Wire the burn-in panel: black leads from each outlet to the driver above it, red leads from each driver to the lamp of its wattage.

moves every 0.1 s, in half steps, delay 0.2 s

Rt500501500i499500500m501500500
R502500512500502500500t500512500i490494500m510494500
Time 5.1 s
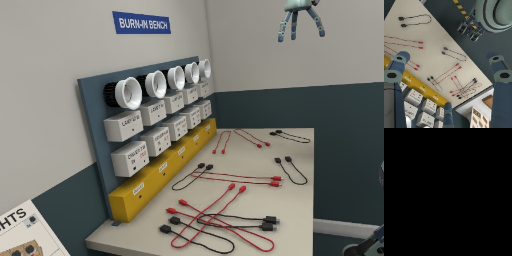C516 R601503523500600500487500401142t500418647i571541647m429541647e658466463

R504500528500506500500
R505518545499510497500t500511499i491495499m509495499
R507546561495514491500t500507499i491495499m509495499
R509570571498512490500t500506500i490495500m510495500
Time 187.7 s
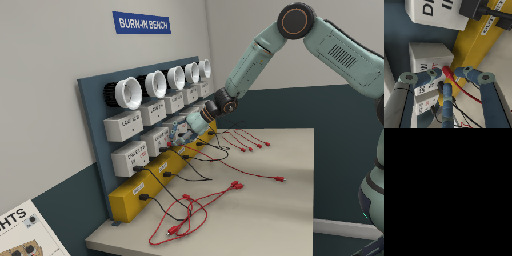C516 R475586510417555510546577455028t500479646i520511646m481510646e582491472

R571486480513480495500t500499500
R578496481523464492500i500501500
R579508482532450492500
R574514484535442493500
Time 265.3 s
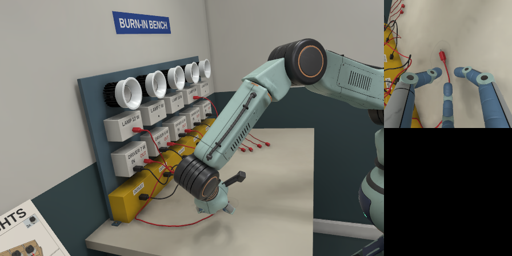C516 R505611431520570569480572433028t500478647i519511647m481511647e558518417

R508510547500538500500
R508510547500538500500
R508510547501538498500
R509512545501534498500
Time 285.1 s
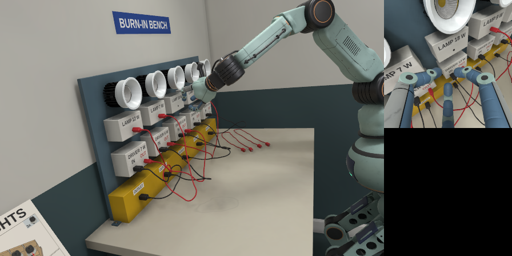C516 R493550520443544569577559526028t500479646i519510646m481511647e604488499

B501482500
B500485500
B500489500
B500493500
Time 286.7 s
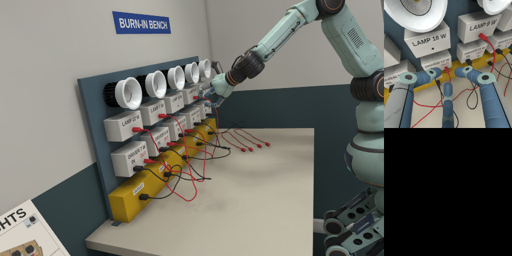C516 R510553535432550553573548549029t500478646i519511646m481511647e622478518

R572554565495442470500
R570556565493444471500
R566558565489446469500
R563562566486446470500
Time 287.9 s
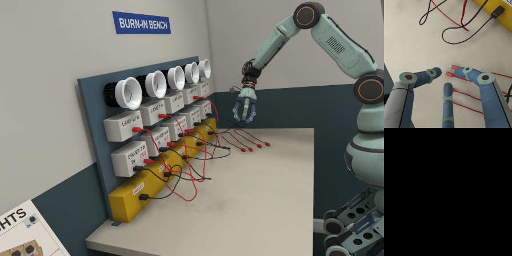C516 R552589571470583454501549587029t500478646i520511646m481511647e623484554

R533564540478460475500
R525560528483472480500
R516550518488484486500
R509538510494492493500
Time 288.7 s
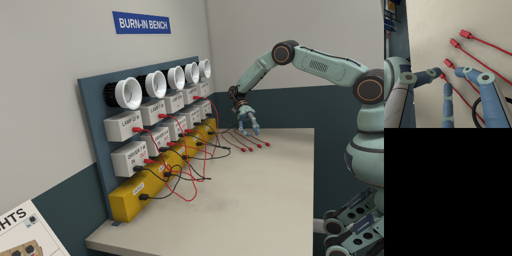C516 R566610584517569430483572567029t500478646i520511646m481511647e606519577

R498500499
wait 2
R506504476500498500500
R511510455
R513510445500498500500
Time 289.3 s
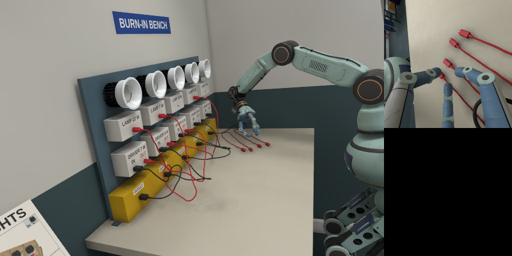C516 R566611584517569430483572567029t500478646i520511646m481511647e606519577

R513512449500498500500
R508522471500498500500
R501530492
R500532500
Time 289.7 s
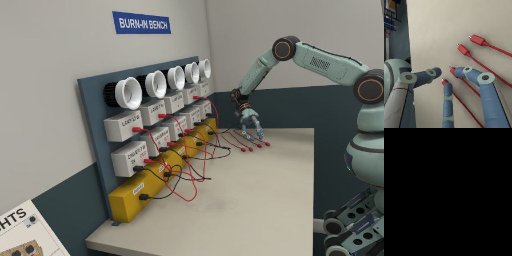C516 R568613573518569430482572567029t500478646i520511646m481511647e606514572

R500526500
R500518500
R500514500t500504500i496498500m505497499
R500510500
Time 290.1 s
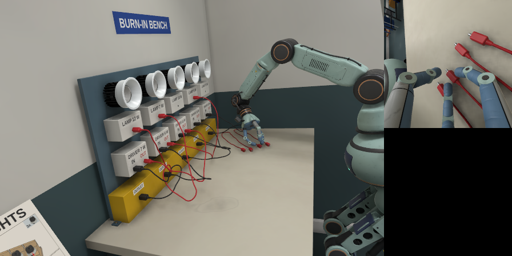C516 R568620572518569430482572567029t500478646i520511646m481511647e604517573

R500508500t500504500i496498500
R500506500t500504500i496497500m504497500
R500506500t500504500i496498500
R500508500t500504501m503499501
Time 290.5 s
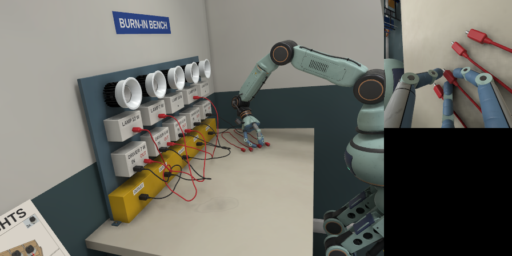C516 R568622572518569430482572567022t500481646i517510646m485509646e604519573

R500508500t500504500i500502500m499502500
R501508498t500504500
R501510498t500504498i494500498m507500498
Rt500512493i483494491m518493491
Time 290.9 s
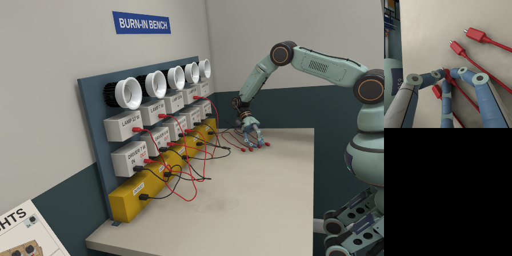C516 R568623572518569430482572567013t500486647i514505646m487504646e603519574

Rt500521487i473489483m527488482
Rt500523485i471488480m529488479
Rt500522486m528489480
R500500500i473489481
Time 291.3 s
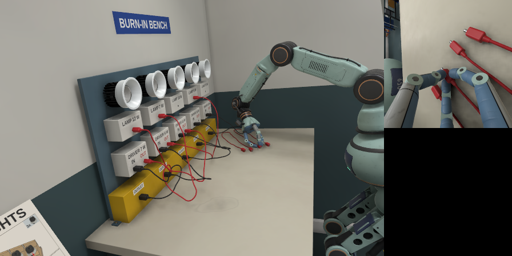C516 R568623572518569430482572567009t500487646i513503645m488502645e603520574

R500490500t500520488
R500472500i472489480
R500456500t500514492i471488479m529488478
R502444501
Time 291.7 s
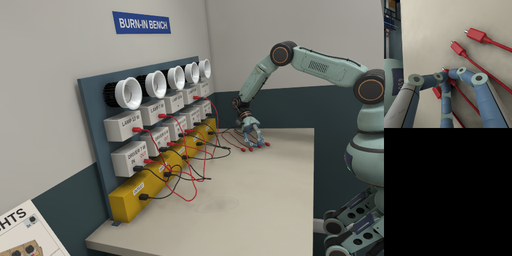C516 R568622572518569430482572567005t500493643i512503645m489503645e603519573

R500442500
R500464500
R500488500
Rt500512493i470488478m530488477
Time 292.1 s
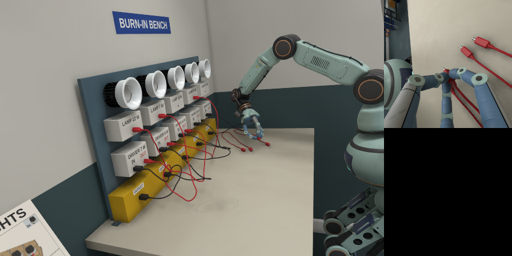C516 R568611572518570430482572567005t500494643i512504645m489503645e606512571

hold
hold
hold
hold
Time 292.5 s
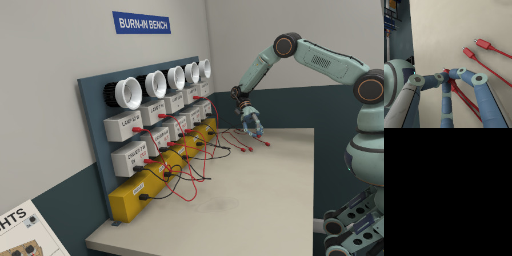C516 R568609572518569430482572567005t500494643i512504645m489503645e607511571

R495480511503502503500i469489478m531489477
R491458522508508508500
R484442537511524511500
R480436546510540513500t500511494i469489477m532489476
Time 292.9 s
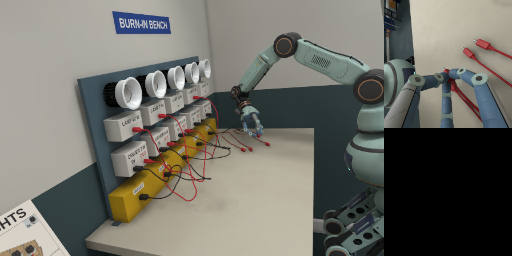C516 R568608573517570431482571568005t500494643i512504645m489503645e607510570

R480442552505554513500
R481452551502566510500
R482464549497572507500
R482472542493572506500t500510494i468489476
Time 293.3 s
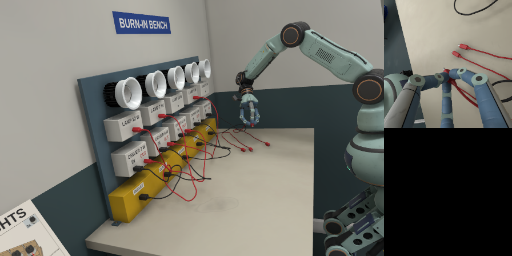C516 R563595582492575435496565576005t500494643i512504645m489504645e616500570

R481478540490570502500
R481482540488570502500
R481484540484570502500
R480486537482570501500t500509495m532490475
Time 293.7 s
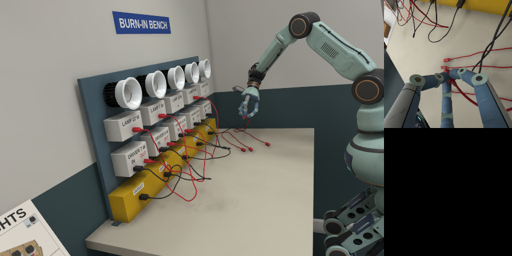C516 R558589592457572446533569565005t500494643i512504645m489504645e625492569

R477490538480568500500
R475492537480568502500
R473492538477566503500
R468494539475566502500t500508496i467490475
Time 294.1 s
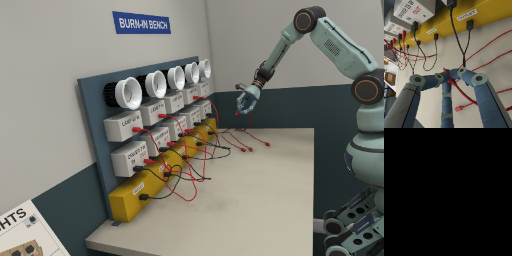C516 R553586600435567464557574535005t500494643i512504645m489504645e629488566

R462496545472566504500
R454498546472564505500
R446504546475556507500
R440506544480546507500
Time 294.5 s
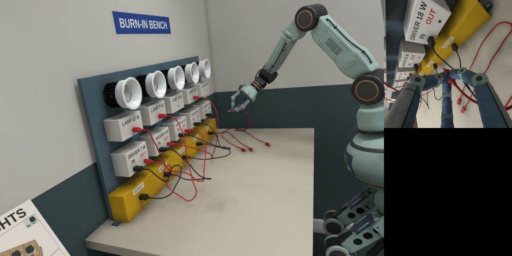C516 R545584612421560492561578484005t500494643i512504645m489504645e629486564

R443508537488530508500t500507497i467490476
R449508528495514507500
R462508519500504504500
R475506509
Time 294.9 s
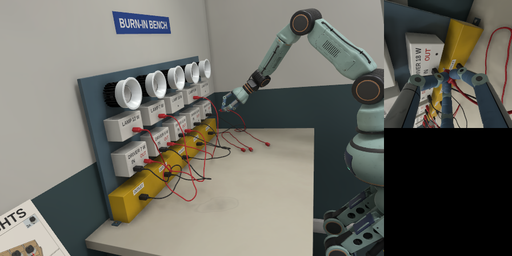C516 R534585622418557510546575453005t500493643i512504645m489504645e624490565

R488502503t500506497i467490475m533491475
hold
R500500500502500501500
hold
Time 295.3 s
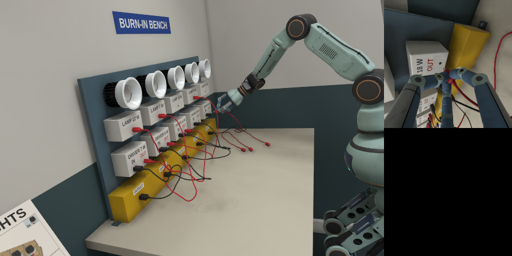C516 R528587625418555512544576452005t500493644i512504645m489504645e621494567

hold
R495500502500498500500
R490500504500496500500t500505498i467491475
R488502503500496500500
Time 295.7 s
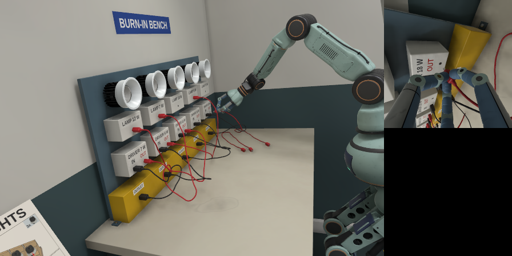C516 R528586625417555512544576452005t500493644i512504645m489504645e621494567

R488502503500496500500
R488500503
R490500504
R490500504t500504498m534491474
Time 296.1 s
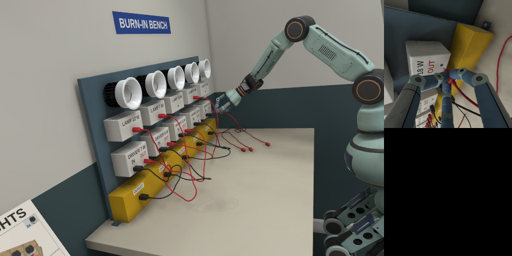C516 R526587626417555510545576453005t500493644i512505645m489504645e619496569

R489500506
R490500504i466491474
R488500503
R485500505t500503499m534491474
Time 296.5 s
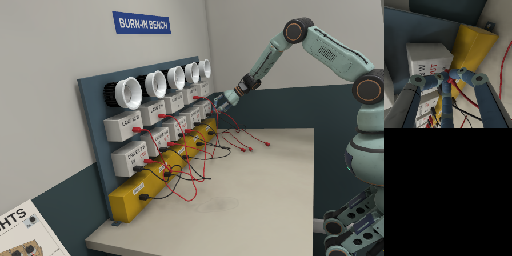C516 R523587627417555510545576454005t500493644i512505645m489504645e618497569

R482502506
R481504505
R478504506
Rm535491473
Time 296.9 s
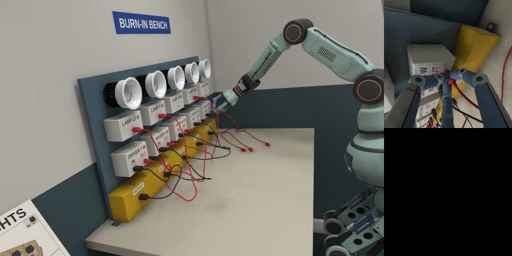C516 R522587627417555510545576453005t500494643i512506645m489505645e618498570

Rt500514490i473485480m528485479
hold
hold
R496502500t500512492
R503502497t500509494i478488486m523489485
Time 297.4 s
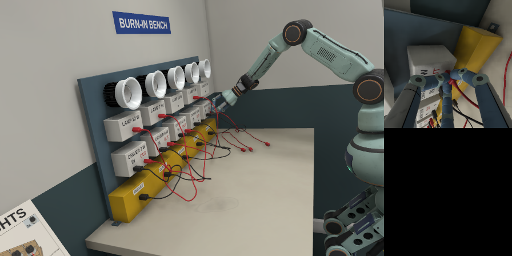C516 R520587628417555510545576454004t500496642i512506645m489504645e617499570

R503500497t500503498i492496496m508497496
Rt500499500i500502500m499502500
Rt500499500i501502500m498502500
hold
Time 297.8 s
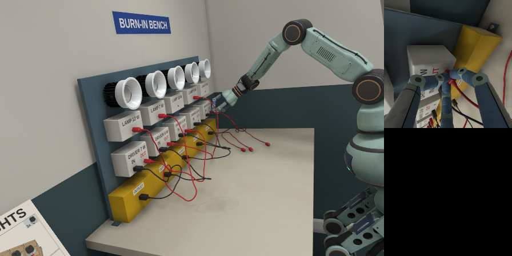C516 R521587628417555510545576454005t500495642i513505645m488503645e617498570

hold
Rt500493501i504504500m496503500
R505498498t500487502i506505500m496505500
R512496497t500486504i506506501m496505501
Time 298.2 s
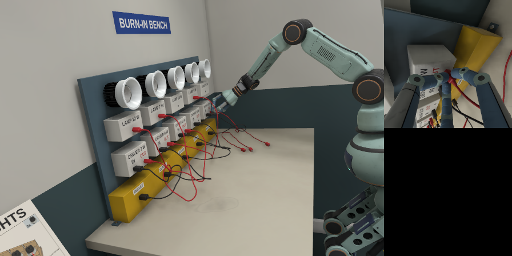C516 R521587627417555510545576454009t500493642i515506646m486505645e617498570

R521492496t500491503i502502501
R528488496m498502501
R538484492
R547482487501498498500t500499500m499501500
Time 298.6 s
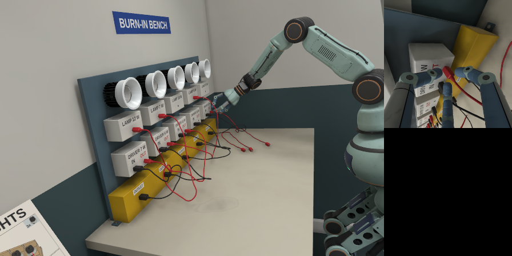C516 R524585627417555510545576454027t500479646i520512646m482510646e619497569

R553482472504488495500
R556488454509476493500t500499500
R552500444517458492500
R544510438523440492500
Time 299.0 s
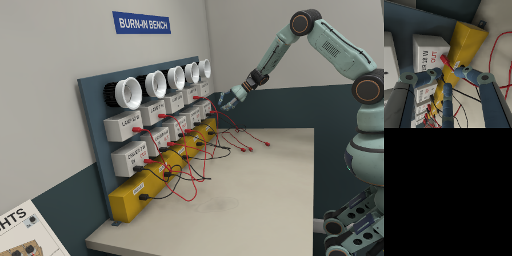C516 R535582622418556506549576458028t500478646i519511646m481511646e625490566

R534518441525434493500
R529520443524432495500
R525522446521430496500
R522524448519430497500
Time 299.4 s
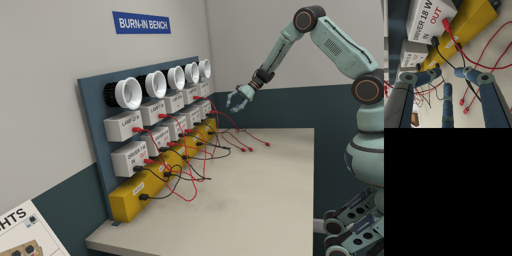C516 R544584608423561482563578496028t500478646i519511646m481511646e628487565

R519524449518428499500
R517524451517426501500
R514526452514428502500
R514528452511428500500
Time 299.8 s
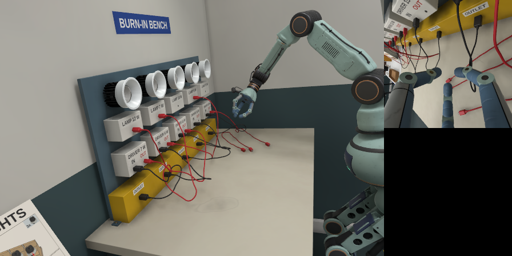C516 R549589596441567455554574539028t500478646i519511646m481511646e626491568

R514528452509428499500
R512530451509428499500
R512532451504428500500
R511534453503430497500
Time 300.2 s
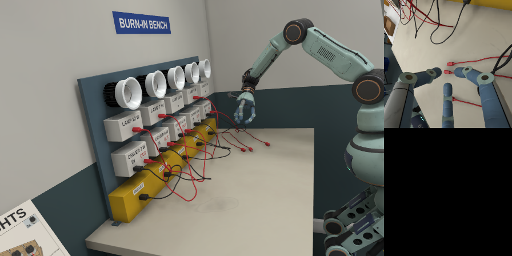C516 R554595584470571436524570567028t500478646i519511646m481511646e619498571

R510536456502436496500
R508538460498446495500
R507540468496458494500
R505542474496468494500
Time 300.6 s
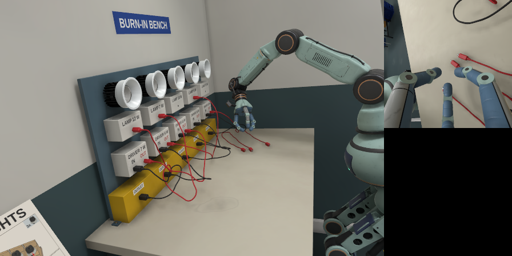C516 R557602574506572431489569572028t500478646i519511646m481511646e609507570

R503534484496482494500
R501524492
R501514498
hold
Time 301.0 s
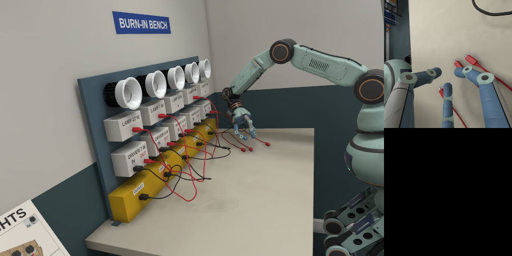C516 R558610570522570432478572566028t500478646i519511646m481511646e601517569

R500500500
hold
R498500499
R479506493
R457512484
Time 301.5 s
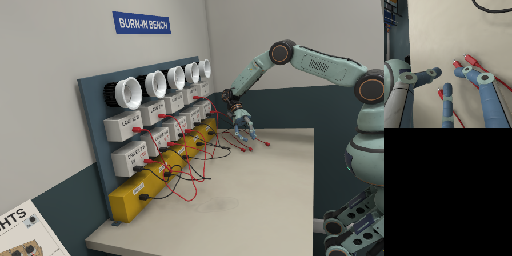C516 R558611570522570432478572566028t500478646i519511646m481511646e601518569

R448514480
R451516482500500500500
R471524488
R491532496
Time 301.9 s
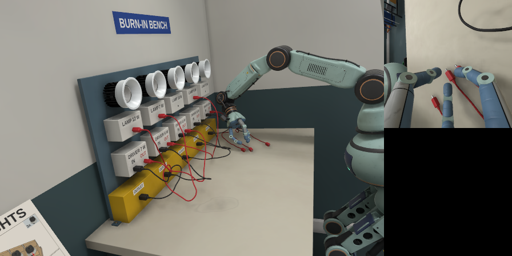C516 R549613567522570432478572566028t500478646i519511646m481511646e597523568

R500532500
R500526500
R500520500
R500512500t500504500i496498500m504498500
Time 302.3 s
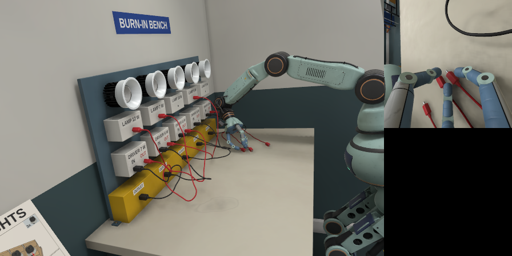C516 R547620566523569432478572566028t500478646i519511646m481511646e594530568

R500508500
R500508500t500504500i496498500
R500510500t500504500i496499500m504499500
R500510500t500504501i496499501m504500501
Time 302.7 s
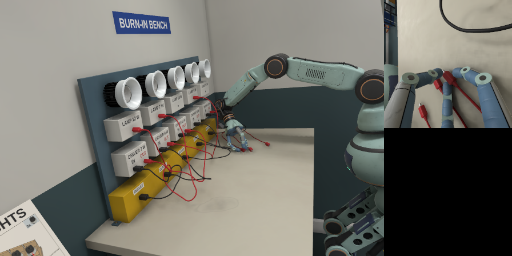C516 R547622566522570432478572566021t500481646i516508646m484508646e594532568

R500510500t500504500
R501512498t500505500i501504501m499504501
R502512496t500504498i495501498m505502498
R502514496t500513493i483495491m516496492
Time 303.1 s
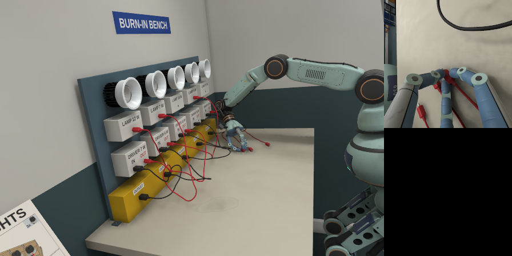C516 R547623566522570432478572566013t500485647i513503646m486503646e594533568

Rt500519489i476491486m523492487
Ri478492487
Ri477492486m522493487
Rt500519489i477492485m523492486
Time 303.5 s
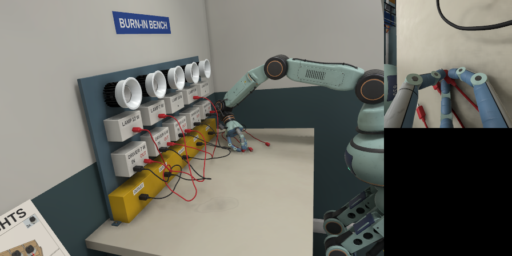C516 R547623566522569431478572566010t500486646i512502645m488502644e594533569

R501504498t500520488i476491484m524492485
R501494498
R500476500t500520489i474490482m526491483
R500458500t500516491i472489480m527489481
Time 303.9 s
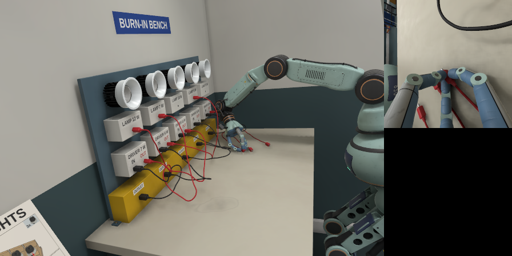C516 R547623566522569431478572566007t500489644i512502645m488502644e594533569

R500444500i471487478m529488478
R500442500
R500464500
R500488500t500512493i470488478
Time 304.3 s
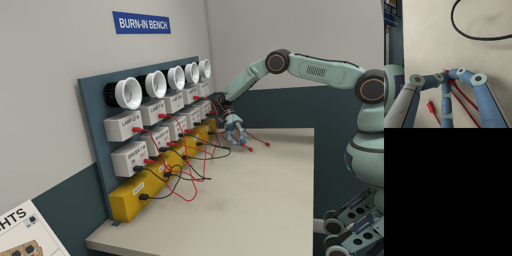C516 R547614566522570432478572566005t500493643i511503645m488503645e595527567

hold
hold
R500478511502506501500i470488477m530488478
R500456522503514503500
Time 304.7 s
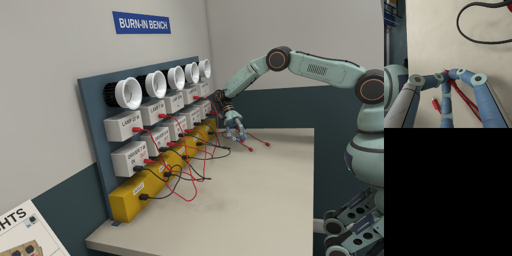C516 R547610566522570432478572566005t500493643i511503645m488503645e596524567

R499442534504532502500
R495438542503550499500i469489477m531489477
R496438546500562496500
R496442546499568493500
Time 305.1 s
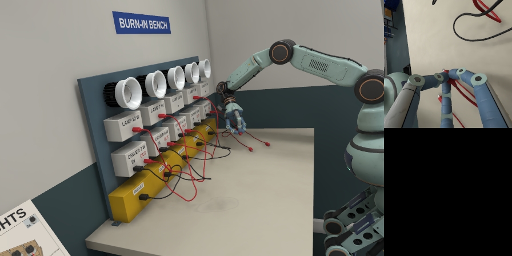C516 R546601571509572431490570571005t500493643i511504645m488503645e600517568

R494446545494570493500t500511494i469489476
R495448543491570492500
R495452543489570491500
R493454543486568492500i468489476m532490476
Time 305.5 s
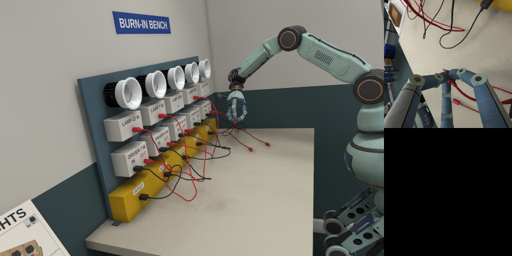C516 R544588581477570433530571564005t500493643i511504645m488503645e611504570

R491454542482568492500
R491456542479568493500
R491458542476566494500t500510495m532490477
R489458541474566494500
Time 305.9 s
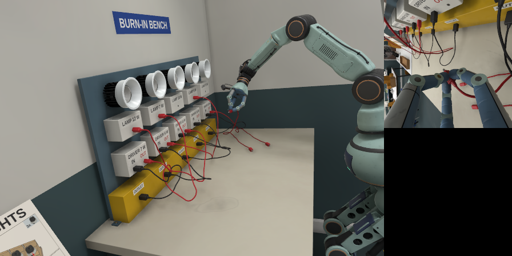C516 R541578591449565444560574531005t500494643i511504645m488504645e620495568

R488458543472564495500
R486456544470564498500
R483458545468562499500
R480460546466560503500t500509495i468490476m532490476
